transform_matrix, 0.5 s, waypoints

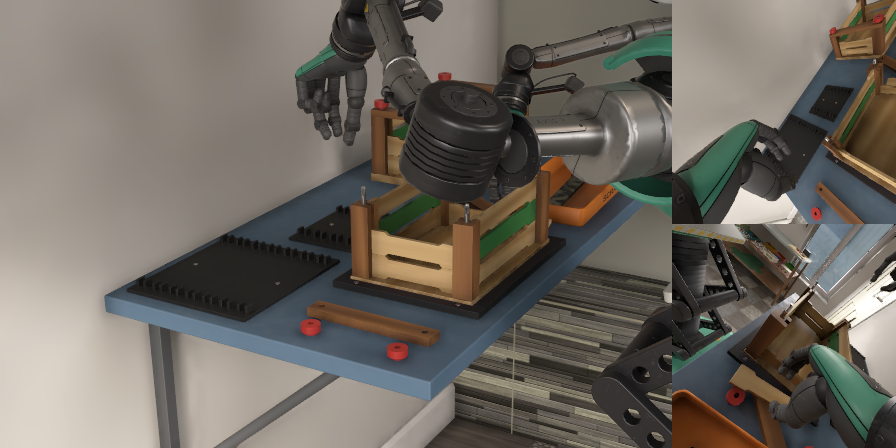R 427 -182 64, -3 4 -100, -14 99 4, 40, tips 15 20 124, 23 75 125, 6 74 125, -10 40 66, -21 39 59. L 504 204 258, 1 1 -100, -90 43 0, 26, tips 15 -26 124, 24 -68 125, 6 -67 126, -9 -40 66, -21 -39 60. Base. Camera -284 1435 667, 51 -79 -35, -84 -54 -3
right matrix: -0.990 -0.140 -0.033 0.427 -0.141 0.989 0.040 -0.182 0.027 0.044 -0.999 0.064; gripper: 0.040; thumb: 0.015 0.020 0.124; index: 0.023 0.075 0.125; middle: 0.006 0.074 0.125; ring: -0.010 0.040 0.066; little: -0.021 0.039 0.059
left matrix: -0.430 -0.903 0.009 0.504 -0.903 0.430 0.013 0.204 -0.016 -0.003 -1.000 0.258; gripper: 0.026; thumb: 0.015 -0.026 0.124; index: 0.024 -0.068 0.125; middle: 0.006 -0.067 0.126; ring: -0.009 -0.040 0.066; little: -0.021 -0.039 0.060
base: 0.000 0.000 0.000

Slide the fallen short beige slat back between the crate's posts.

right matrix: -0.989 -0.147 -0.026 0.403 -0.148 0.989 0.024 -0.184 0.022 0.028 -0.999 0.030; gripper: 0.038; index: 0.023 0.073 0.126; middle: 0.007 0.074 0.125; ring: -0.011 0.040 0.066; little: -0.021 0.039 0.060
left matrix: -0.430 -0.903 0.010 0.504 -0.903 0.430 0.013 0.204 -0.016 -0.003 -1.000 0.258; gripper: 0.027; ring: -0.010 -0.040 0.065
